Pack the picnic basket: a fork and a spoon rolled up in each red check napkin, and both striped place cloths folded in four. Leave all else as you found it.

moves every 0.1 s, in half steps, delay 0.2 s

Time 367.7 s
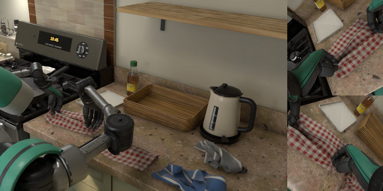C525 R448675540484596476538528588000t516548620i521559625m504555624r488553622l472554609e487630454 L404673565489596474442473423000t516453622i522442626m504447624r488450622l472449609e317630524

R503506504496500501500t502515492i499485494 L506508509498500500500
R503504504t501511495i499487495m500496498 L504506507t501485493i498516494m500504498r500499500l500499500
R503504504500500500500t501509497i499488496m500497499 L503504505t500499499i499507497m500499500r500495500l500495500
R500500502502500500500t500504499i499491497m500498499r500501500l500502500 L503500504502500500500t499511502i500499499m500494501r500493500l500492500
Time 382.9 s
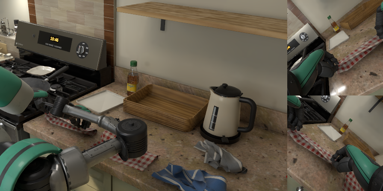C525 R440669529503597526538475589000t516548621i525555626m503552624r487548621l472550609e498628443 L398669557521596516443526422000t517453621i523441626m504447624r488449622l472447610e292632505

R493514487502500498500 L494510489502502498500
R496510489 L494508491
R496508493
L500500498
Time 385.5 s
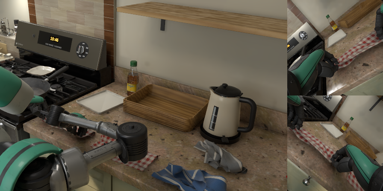C525 R437674524503597526538475589000t516548621i525555626m503552624r487548621l472550609e498630443 L395673552521597516443525422000t517453621i523441626m504447624r488449622l472447610e288633501

R497504496487500507500t502518490i495484493m501495497r500501500l500501500 L495506497487500509500t501482491i497517494m500505498r500499500
R500502498487500507500t501507497i496490496m501499499r500504500l500504500 L498504498488500511500t500493497i497512496m500501499r500497500l500497500
R500500500487500505500t499491502i497500499m501506501r500507500l499511501 L500500500489500508500t498508502i498502499m500495501r500492500l499492500
R500498500489500504500t499486503i498504499m500508501r500512501l500508500 L500498500491500506500t498513503i499499499m500493501r500492500l500492500
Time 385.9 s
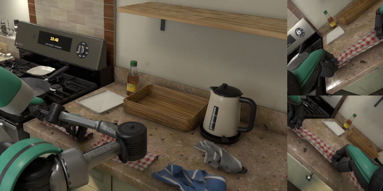C525 R436676522500598519539483590000t516548621i524555626m503552624r487548621l472550609e498630443 L394674550516598510442518420000t517453621i523441626m504447624r488449622l472447610e289632502

R500494500493500504500t499484503m500508501r500508500 L500496500493500506500t498515503i500498500m500492502r500492500l501494500
R500494500493500504500t500486502i499507500m500507501r500508500l501505499 L500496500493500506500t499513501i500494500m500491501r500493500l501494500
R500496502493500504500t500494501l500506500 L502496502493500506500t500506501l501495500
R500496502493500504500t500494500i500507500m500506500r500507500l500508500 L502496502493500506500t500505500i500494500m500494500r500494500l500493500
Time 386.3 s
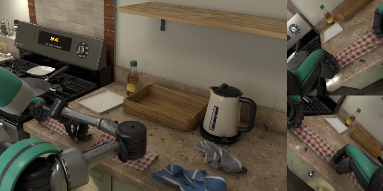C525 R436676522497599511539491592007t515536624i521558625m504559625r487559622l472559610e498630444 L393674550511599503441509419009t515464624i521441625m504441625r488441621l472439610e291632504

R500494502491498504500t500497500i500504500m500504500l500506500 L502494502493500506500m500497500r500496500
R503490504491500504500t500494500i500506501m500506500r500507500l500507500 L501492504493500506500t500505500i500494500m500495500r500494500l500494500
R503486505491500504500t500497500i500503500m500503500r500504500l500504500 L503486505491500506500m500497500
R506482507489500504500t500494500i500506500m500505500r500506500l500506500 L506480507489500508500t501506500i500495500m500495500r500495500l500495500
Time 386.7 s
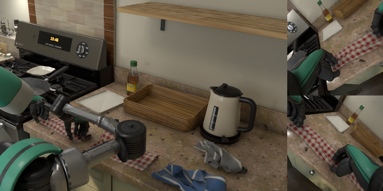C525 R436675522494600505539498592023t515528624i521566625m504566625r487566622l472567609e497629444 L394673550507600498441502419024t515472624i521434625m504433625r488433621l472431610e293632507

R508478509487500505500t500497500i500503500m500503500r500503500l500503500 L508478511489500508500
R510474510487500505500t500494500i500506500m500505500r500505500l500506500 L510476510489500508500t500505500i500495500m500495500r500495500l500495500e524484526
R508478509489500504500t500497500i500503500r500503500l500504500 L508478509489500506500e522486520
R503484505493500504500t500496500i500504500m500504500r500504500l500504500 L505482505493500506500t500504500i500496500m500497500r500497500l500497500
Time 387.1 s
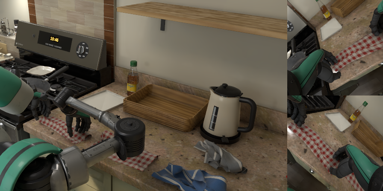C525 R437671523491599496539507592034t515522624i521572625m504572626r487572622l472574609e496628445 L395670551502600491441493419035t515478624i521428625m504428625r488428621l472426610e298632511

R501490504i500502500r500502500 L502492502i500498500m500498500
Lr500499500
L500498500500500500500
hold
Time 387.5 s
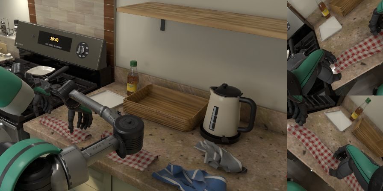C525 R438668524488599490539514591043t514518624i521576625m504576626r487577622l472578609e495627447 L396666553498599485442487420043t515482624i521424625m504424625r488424622l472422610e301629514

hold
R509496496 L504500497496502503500r500499500l500499500
R521492494 L507500494495504503500t500502500i500498500m500498500r500498500l500497500
R539486490 L513498491491506506500
R554482487 L516498487488508511500t500502500i500498500m500498500r500498500
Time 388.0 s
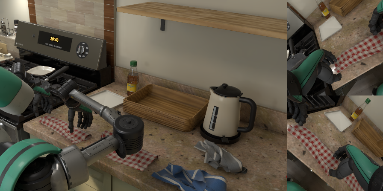C525 R438668524488599490539513591044t514518624i521576625m504576626r487577622l472579609e496626446 L396666552497599484441485420044t515483624i521424625m504424625r488423622l472422610e302629515

R562480485 L518498486486508511500t500502500i500498500m500498500r500498500l500498499
R564480485500502498500t501498500i500502500m500502500r500502500l500502500 L518500486488508511500t500502500i500498500m500498500r500498500
R568486482501504496500 L512502489491506508500
R569490480505506493500t500498500r500502500 L505506493495504503500l500499500
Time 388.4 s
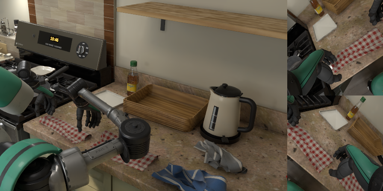C525 R449664522488599491539513591044t514517624i521576625m504576626r487577622l472579609e501626439 L399666550490597477439475425049t515485624i521421625m504421625r487421621l472419609e307628519

R573496479507508493500t500497500i500503500m500503500r500503500l500503500 L499508494
R575498478506510491500i500502500m500502500l500502500 L497510495
R575500478506512491500t500495500i500504500m500504500r500504500l500504500 L497510496
R573500479506510491500t500498500i500502500m500502500r500502500l500502500 L499510496
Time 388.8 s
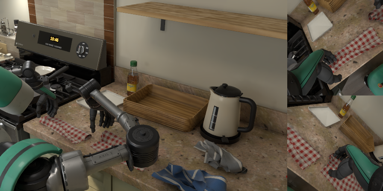C525 R464662518492600494543509590049t515515624i521579625m504579626r487579622l472581610e507626429 L400667548485595473437470428051t515486624i521420625m504420625r487420621l472417609e310628520

R569502480504508491500t500495500i500505500m500505500r500505500l500505500 L499508494
R563504479505506493500t500498500i500502500m500502500r500502500l500502500 L496508493
R555506480t500495500i500505500m500505500r500505500l501503500 L494506491
R550508484t500498500i500502500m500502500r500502500 L496504489
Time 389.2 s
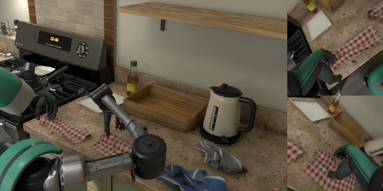C525 R480662513498600499550502586056t515511624i521583625m504583626r487583622l472586610e511627419 L400669547485595473437470428051t515486624i521420625m504420625r487420621l472417609e309629520

R542508487t500495500i500504500m500504500r500504500l500504499 L496502489
R534508489t500497500i500503500 L496502489
R521504492 L496504489
R509502496 L498506488
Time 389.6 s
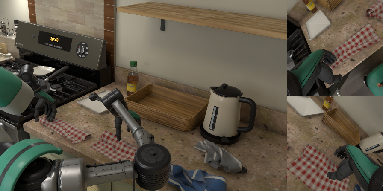C525 R491664510500600500551500586065t515507625i521587625m504587626r487587622l473590609e513629410 L399671545485595473437470428051t515486624i521420625m504420625r487420621l472417609e308629519

L498508488
L498508488
L498506488
R500498498 L500506488
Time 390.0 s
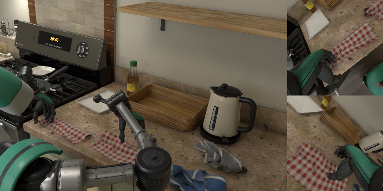C525 R494665509500600500551500586069t515505625i521589625m504589626r487589622l472591609e513629408 L398672542485595473437470428051t515486624i521420625m504420625r487420621l472417609e307630518

L503504487
L508504488
L512502487
L513502485
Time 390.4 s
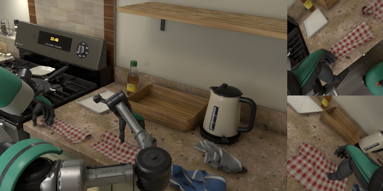C525 R494665508500600500551500586069t515505625i521589625m504589626r487589622l472591609e513629408 L398673540485595473437470428051t515486624i521420625m504420625r487420621l472417609e306630518

L511500485
L511500485
L512502487
R500500500 L512502487
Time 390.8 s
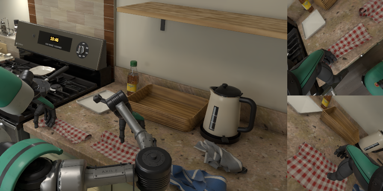C525 R494665508500600500551500586069t515505625i521589625m504589626r487589622l472591609e513629408 L401674537485595473437470428051t515486624i521420625m504420625r487420621l472417609e308630519

L509500492
hold
hold
hold
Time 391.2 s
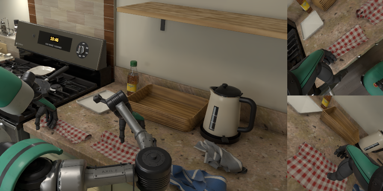C525 R494665508500600500551500586069t515505625i521589625m504589626r487589622l472591609e513629408 L403674535485595473437470428051t515486624i521420625m504420625r487420621l472417609e309630520

L505500495
L510500488
L511500485
L512500487
L514500487e511490506
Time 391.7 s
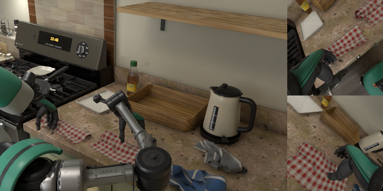C525 R494665508500600500551500586069t515505625i521589625m504589626r487589622l472591609e513629408 L404674533485595473437470428051t515486624i521420625m504420625r487420621l472417609e310630521

L514500487
L514500487
L512500487
L512500487
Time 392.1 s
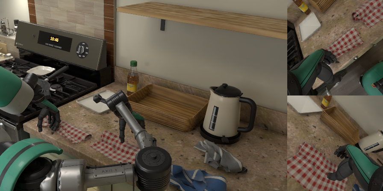C525 R494665508500600500551500586069t515505625i521589625m504589626r487589622l472591609e513629408 L407674530485595473437470428051t515486624i521420625m504420625r487420621l472417609e313629522

L514500487
L514500487
L514500487
L514500487
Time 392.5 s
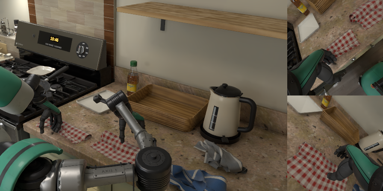C525 R494665508500600500551500586069t515505625i521589625m504589626r487589622l472591609e513629408 L409675528485595473437470428051t515486624i521420625m504420625r487420621l472417609e315629523

L512498487
L511498485
L511498485
L511500485
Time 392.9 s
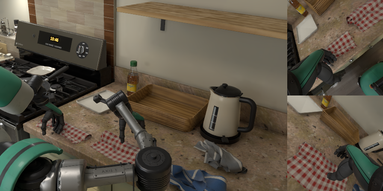C525 R494665508500600500551500586069t515505625i521589625m504589626r487589622l472591609e513629408 L412675525485595473437470428051t515486624i521420625m504420625r487420621l472417609e318629524

L511500485
L511500485
L512498487
L512498487
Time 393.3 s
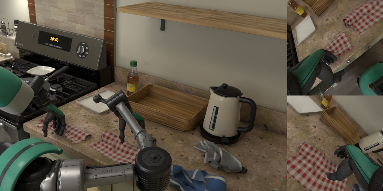C525 R494665508500600500551500586069t515505625i521589625m504589626r487589622l472591609e513629408 L415675522485595473437470428051t515486624i521420625m504420625r487420621l472417609e320628526

L512498487
L512496487
L510492488
L506484491
